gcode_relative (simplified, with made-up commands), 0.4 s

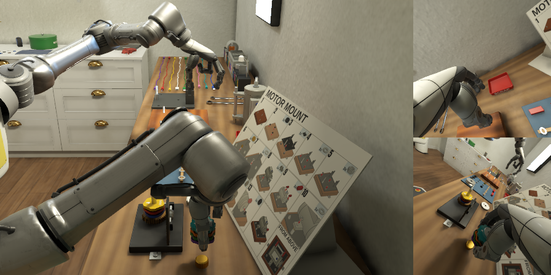R 697 -159 79, -1 2 -100, -16 99 2, 41, tips 14 22 134, 26 79 135, 6 80 135, -11 46 60. L 623 418 205, 2 1 -100, -94 -33 -2, 63, tips 12 -11 134, 26 -90 135, 7 -91 135, -11 -43 71. Base. Camera 774 -746 536, -11 91 -40, 99 13 2

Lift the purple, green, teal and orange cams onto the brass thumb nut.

T1 G91 G1 X-0.7 Y0.4 Z-8.4 A0.0 B0.0 C0.0 S26.6
T2 G91 G1 X0.0 Y0.0 Z0.0 A0.0 B0.0 C0.0 S63.3
